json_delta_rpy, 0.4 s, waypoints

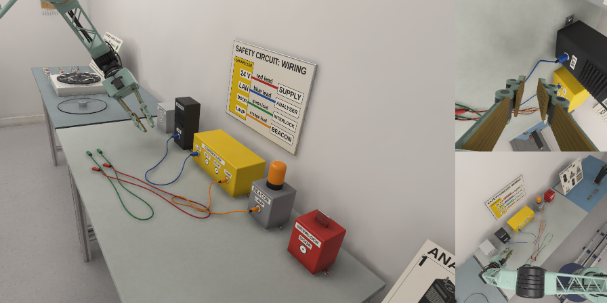R 835 -100 104, -13 -74 -67, 58 -60 55, 26. Base. Camera -106 -872 626, 82 34 -46, 43 -90 11

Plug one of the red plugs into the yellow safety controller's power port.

{"arm": {"position": {"x": -53.6, "y": -1.1, "z": -4.5}, "rotation": {"roll": 20.8, "pitch": 9.3, "yaw": 15.7}}, "base": {"forward": -0.1, "left": -0.2, "turn_left": 0.0}}
